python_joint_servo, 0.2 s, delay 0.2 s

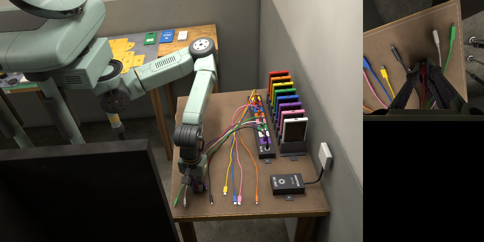R joints -31 100 96 130 86 79 2, 535 -204 782, 0 0 -100, -99 17 0, 12. Torso joints 617. Base. Camera 720 -829 1665, -22 72 -66, 97 17 -15
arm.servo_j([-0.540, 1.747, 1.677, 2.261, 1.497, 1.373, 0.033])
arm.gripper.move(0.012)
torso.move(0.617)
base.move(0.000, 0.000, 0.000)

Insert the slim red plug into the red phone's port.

arm.servo_j([-0.492, 1.749, 1.681, 2.252, 1.498, 1.371, -0.081])
arm.gripper.move(0.022)
